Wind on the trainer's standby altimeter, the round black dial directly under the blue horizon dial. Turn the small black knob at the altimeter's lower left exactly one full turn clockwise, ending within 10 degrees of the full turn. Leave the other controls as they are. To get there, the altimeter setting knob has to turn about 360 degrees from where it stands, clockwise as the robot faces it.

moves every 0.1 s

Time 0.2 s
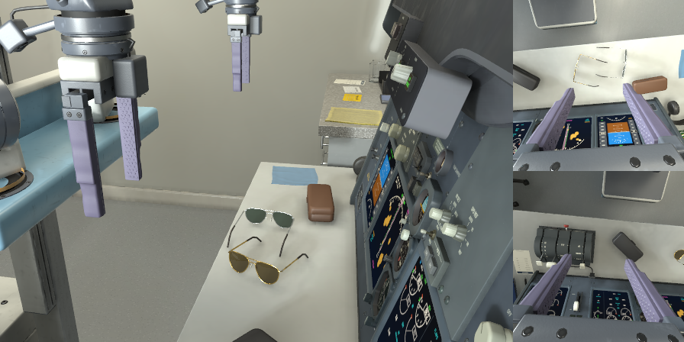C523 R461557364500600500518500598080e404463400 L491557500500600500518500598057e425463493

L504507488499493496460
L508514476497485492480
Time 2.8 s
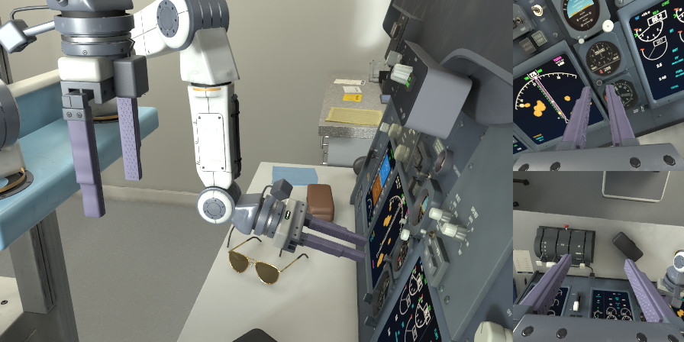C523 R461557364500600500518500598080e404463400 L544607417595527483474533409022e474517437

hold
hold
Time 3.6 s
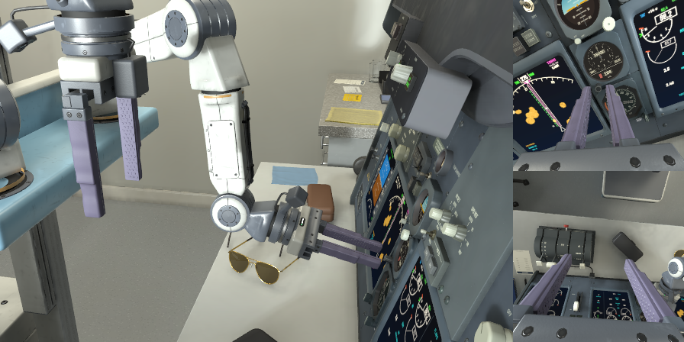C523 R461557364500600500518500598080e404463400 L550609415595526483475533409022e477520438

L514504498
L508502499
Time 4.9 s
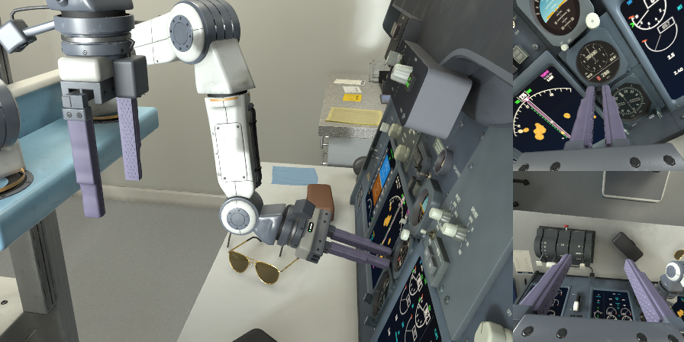C523 R461557364500600500518500598080e404463400 L553610414595526483470559425011e478522439

L500500500566518488500
L500500500568519488500
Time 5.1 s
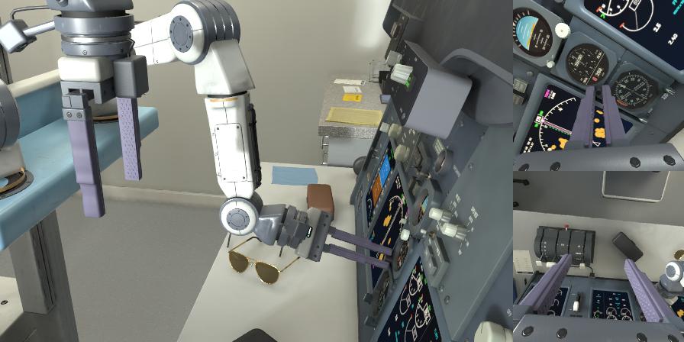C523 R461557364500600500518500598080e404463400 L553610414595526483469584456011e478522438

L500500500569519488500
L500500500569519488500
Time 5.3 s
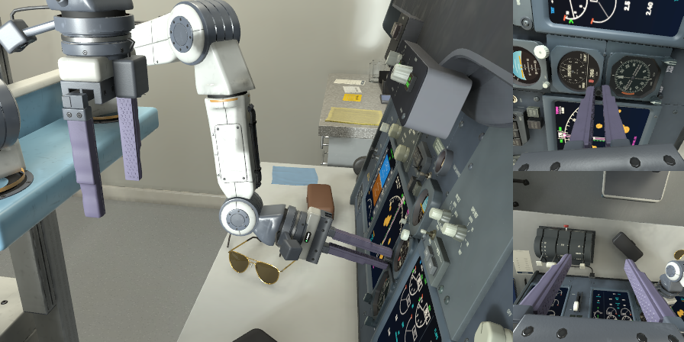C523 R461557364500600500518500598080e404463400 L553610414595526483473596496011e478523438

L500500500569519488500
L500499500569519488500
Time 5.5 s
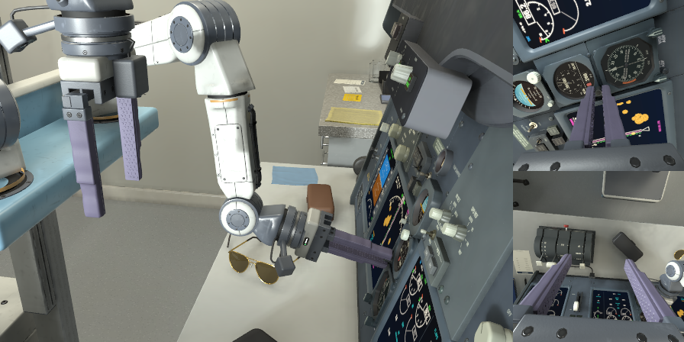C523 R461557364500600500518500598080e404463400 L553610414595526483482591536011e478523438

L500499500569518488500
L500499500569518488500
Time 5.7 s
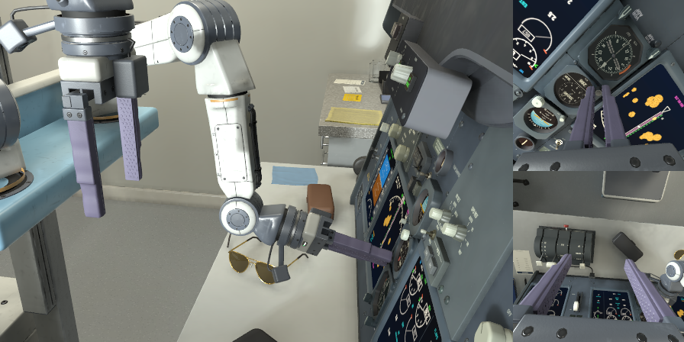C523 R461557364500600500518500598080e404463400 L553610414595526483494571570011e478522439

L500499500569518488500
L500499500569519488500
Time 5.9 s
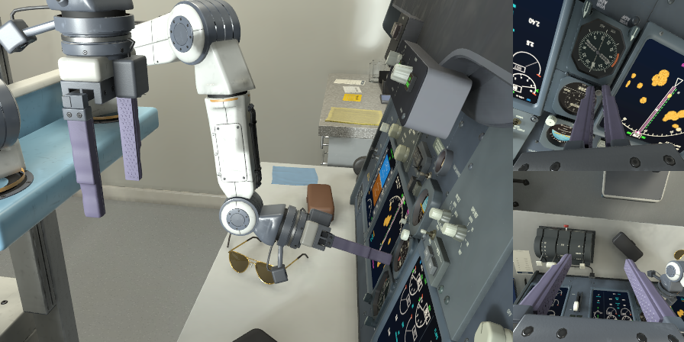C523 R461557364500600500518500598080e404463400 L553610414595526483506538592011e478522438

L500499500569519488500
L500499500569519488500
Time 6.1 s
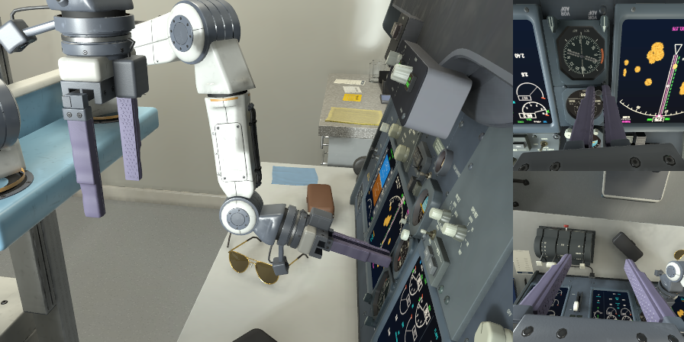C523 R461557364500600500518500598080e404463400 L553610415595526483518498598011e478522439

L500499500569519487500
L500499500568519487500
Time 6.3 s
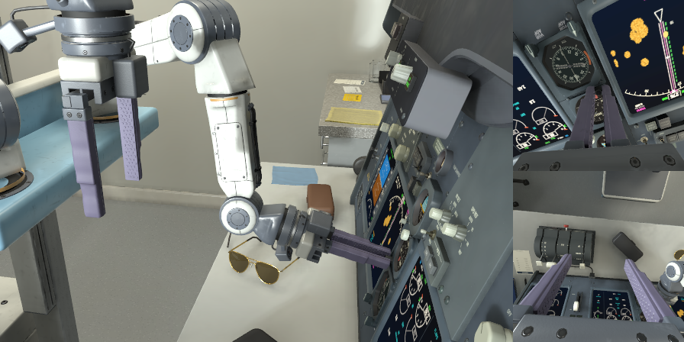C523 R461557364500600500518500598080e404463400 L553610415595526483525468592011e478522439

L500499500568519487500
L500499500569519488500
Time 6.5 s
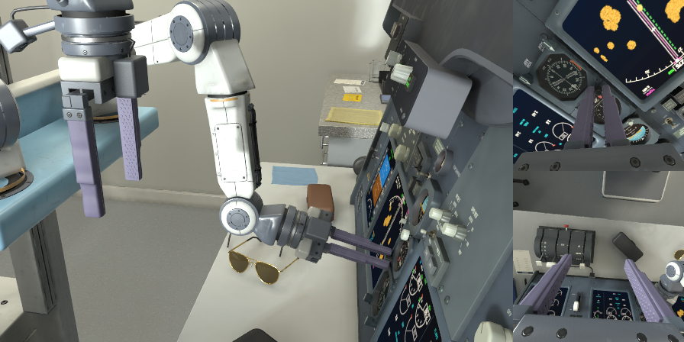C523 R461557364500600500518500598080e404463400 L553610415595526483531427561011e478522438

L500499500569519488500
L500499500569519488500
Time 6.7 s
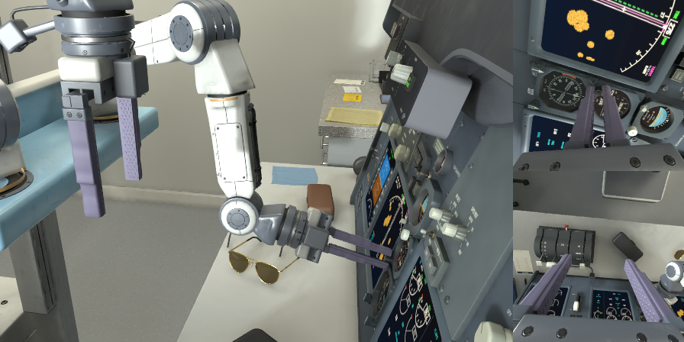C523 R461557364500600500518500598080e404463400 L553610415595526483530408524011e478522438

L500499500569519488500
L500499500569519488500
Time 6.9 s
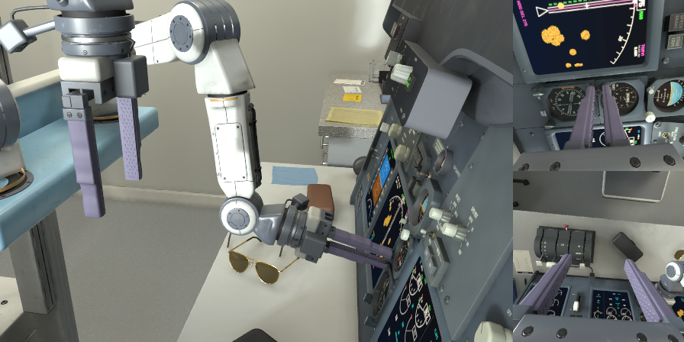C523 R461557364500600500518500598080e404463400 L553610415595526483523404483011e478522438

L500499500569519488500
L500500500569519488500
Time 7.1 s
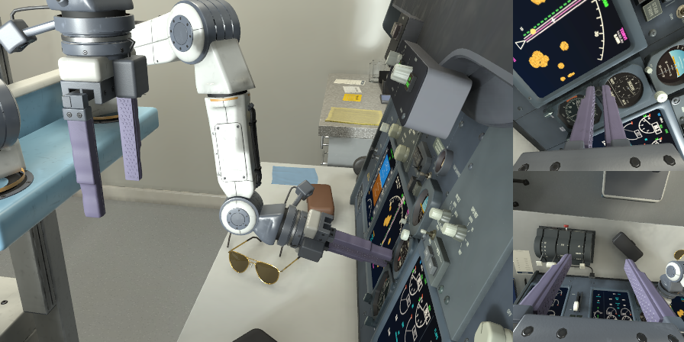C523 R461557364500600500518500598080e404463400 L553610415595526483513417445011e478522439

L500500500565518488500
L500500500546513492500
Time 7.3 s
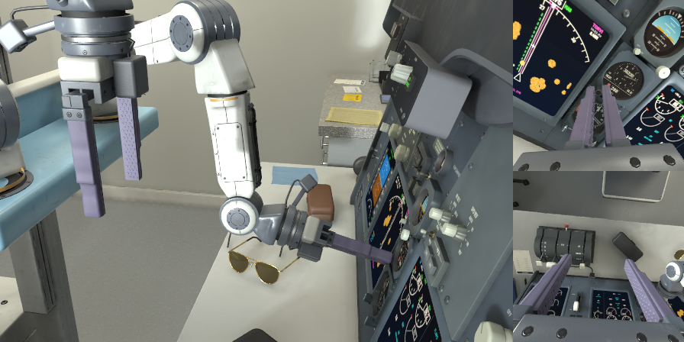C523 R461557364500600500518500598080e404463400 L553610415595526483501443418011e478522438

L500500500525507495500
hold
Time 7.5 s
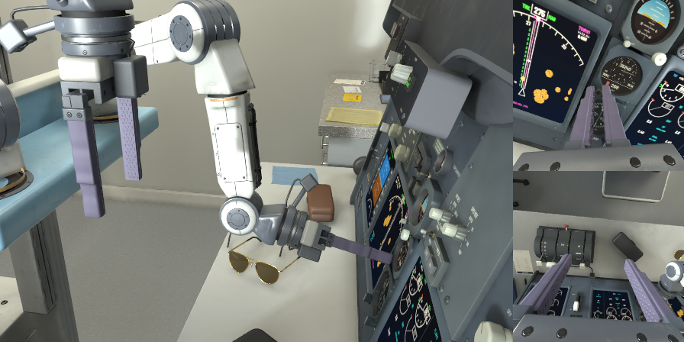C523 R461557364500600500518500598080e404463400 L553610415595526483497454411011e478522438

hold
hold
hold
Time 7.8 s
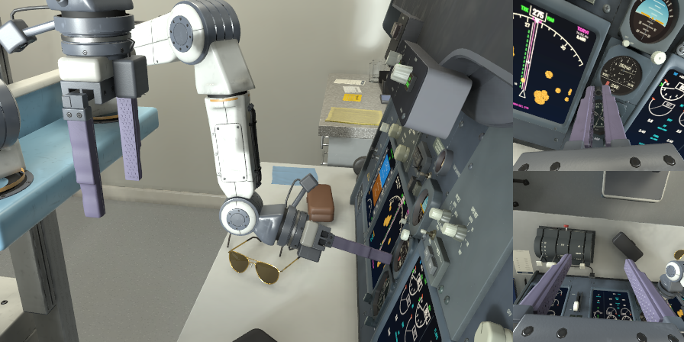C523 R461557364500600500518500598080e404463400 L553610415595526483497455411011e478522438

L500500500500500500510
L500500500500500500508
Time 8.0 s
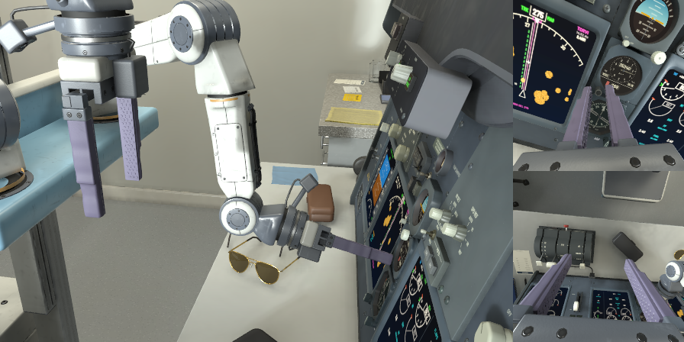C523 R461557364500600500518500598080e404463400 L553610415595526483497455411020e478522438

hold
hold
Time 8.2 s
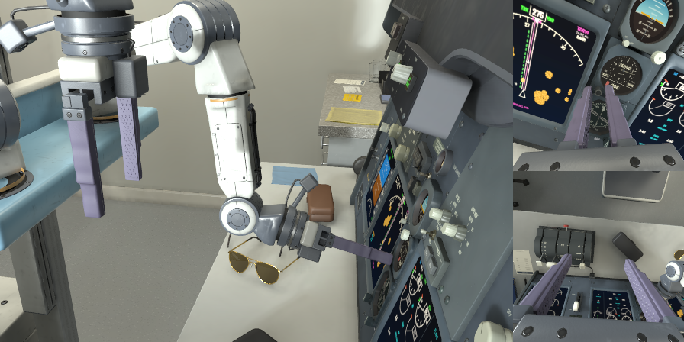C523 R461557364500600500518500598080e404463400 L553610415595526483497455411019e478522438

L500500500488497502500
L500500500467491506500
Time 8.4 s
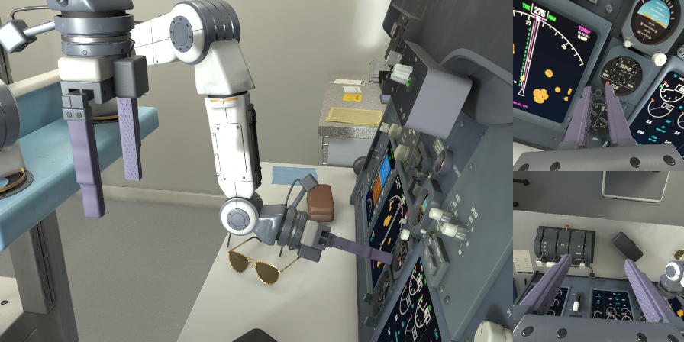C523 R461557364500600500518500598080e404463400 L553610415595526483498449414019e478522438

L500500500447486510500
L500500500436483512500
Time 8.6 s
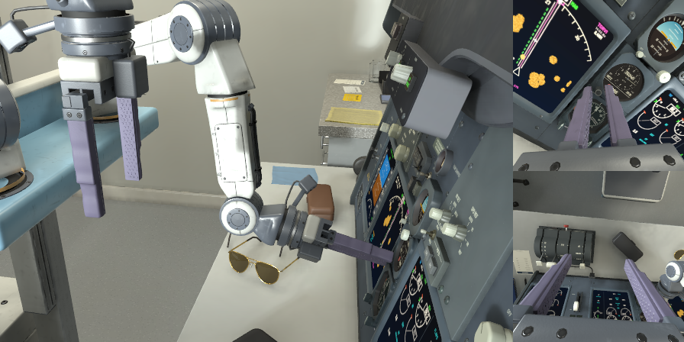C523 R461557364500600500518500598080e404463400 L553610414595526483509425435019e478522438

L500499500444485510500
L500500500465490506500
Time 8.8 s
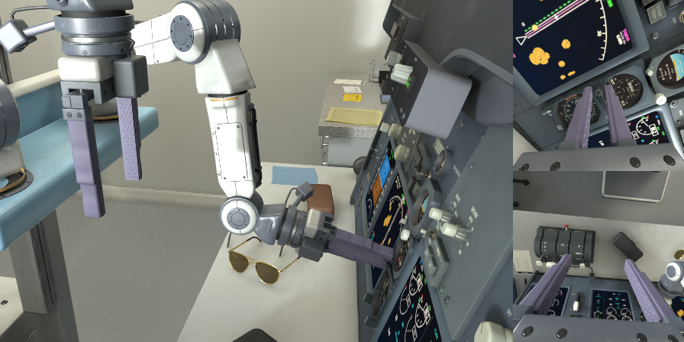C523 R461557364500600500518500598080e404463400 L553610415595526483519408464019e478522439

hold
hold
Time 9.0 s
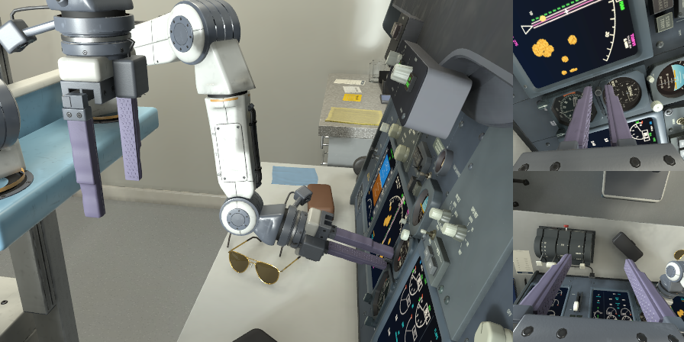C523 R461557364500600500518500598080e404463400 L553610415595526483520406471019e478522439

L500500500499500500500
hold
hold
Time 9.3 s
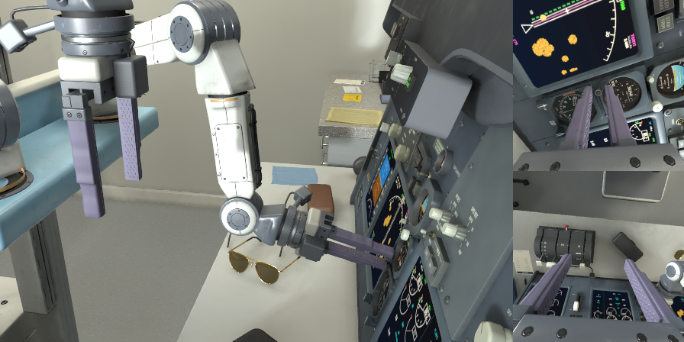C523 R461557364500600500518500598080e404463400 L553610414595526483520406472019e478522439

L500500500500500500482
hold
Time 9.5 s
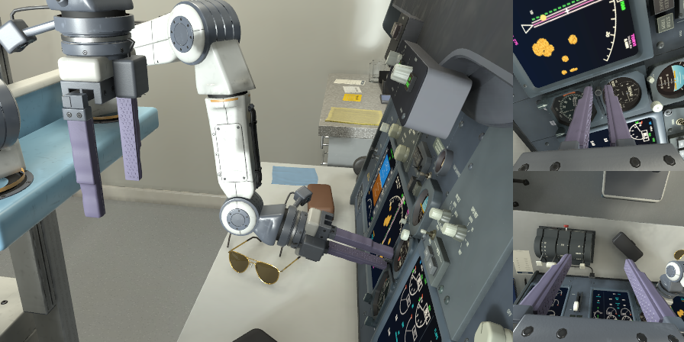C523 R461557364500600500518500598080e404463400 L553610415595526483520406472010e478522439

hold
hold
L500499500504501500500
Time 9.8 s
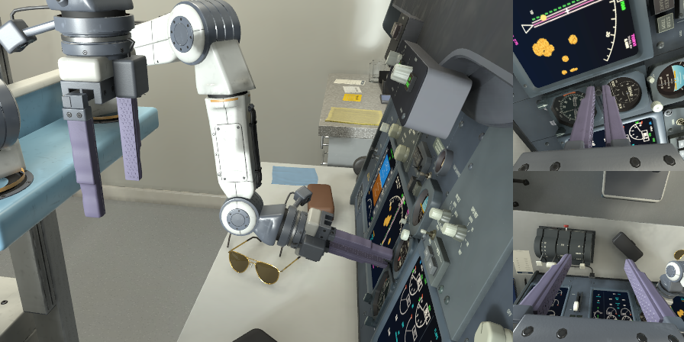C523 R461557364500600500518500598080e404463400 L553610415595526483520406472011e478523439

L500499500522506496500
L500499500544512492500
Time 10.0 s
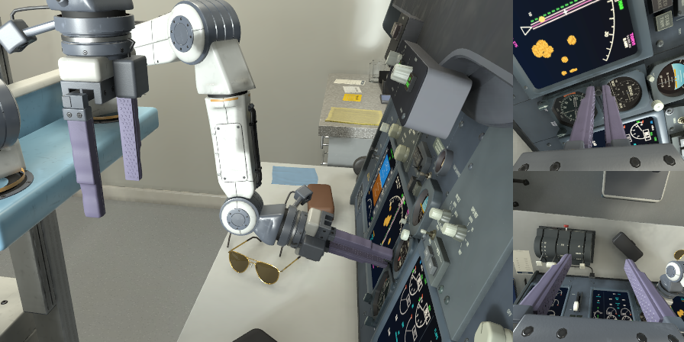C523 R461557364500600500518500598080e404463400 L553610415595526483519408466011e478522439

L500499500560516489500
L500499500563517489500
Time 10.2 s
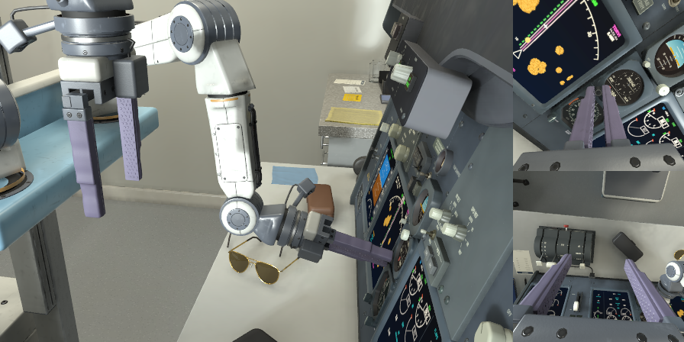C523 R461557364500600500518500598080e404463400 L553610415595526483509423437011e478522439

L500499500546512492500
L500499500525507496500
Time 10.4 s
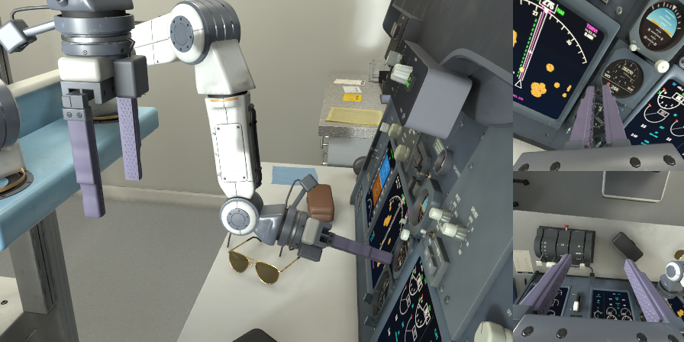C523 R461557364500600500518500598080e404463400 L553610415595526483499448415011e478522439

hold
hold
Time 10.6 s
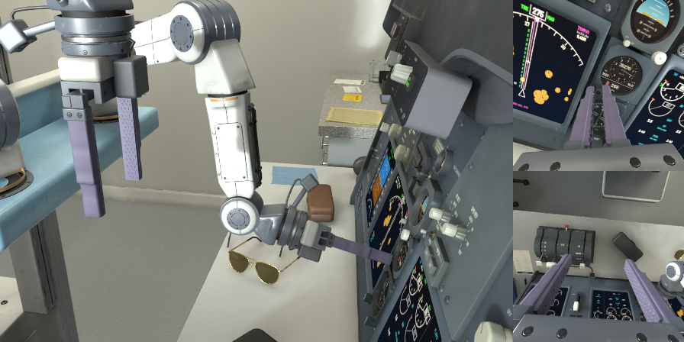C523 R461557364500600500518500598080e404463400 L553610415595526483497454411011e478522439

hold
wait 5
L499498500500500500529
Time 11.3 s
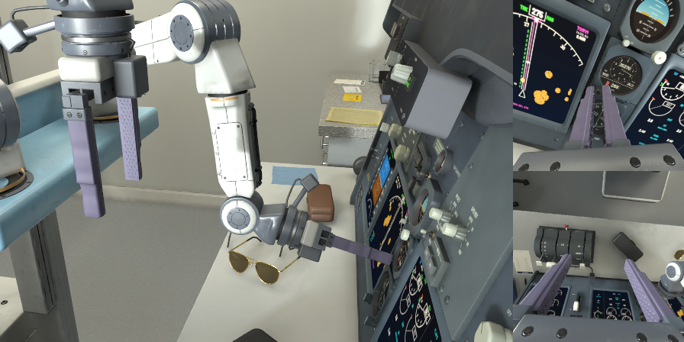C523 R461557364500600500518500598080e404463400 L553610415595526483496455411011e478522439

hold
L499499500
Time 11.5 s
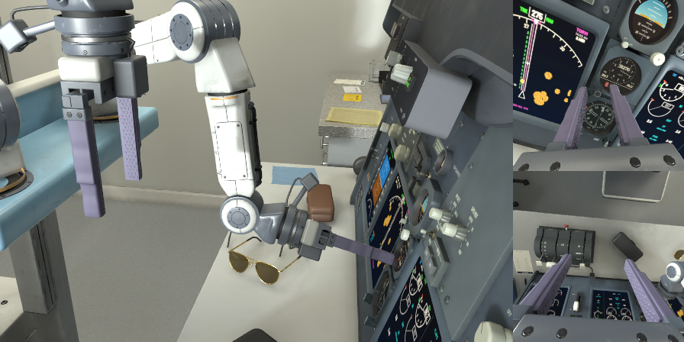C523 R461557364500600500518500598080e404463400 L553609414595526483496455411034e478522439

hold
L496500501
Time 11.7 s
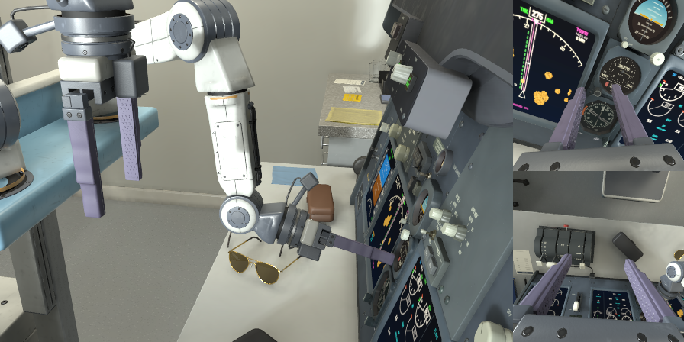C523 R461557364500600500518500598080e404463400 L553609414595526483496455411040e478522439

L489498502
L478494504
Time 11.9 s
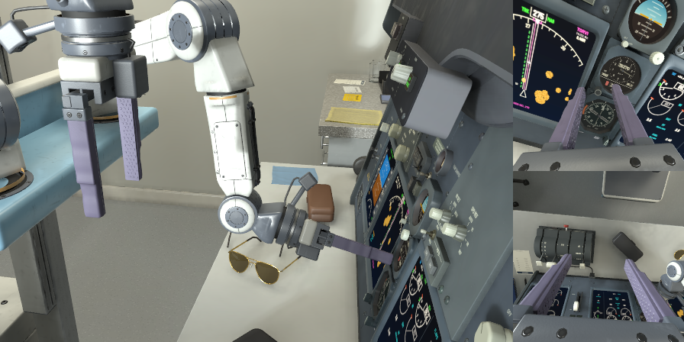C523 R461557364500600500518500598080e404463400 L552609415595526483496455411040e478521438

L466490506
L456488508
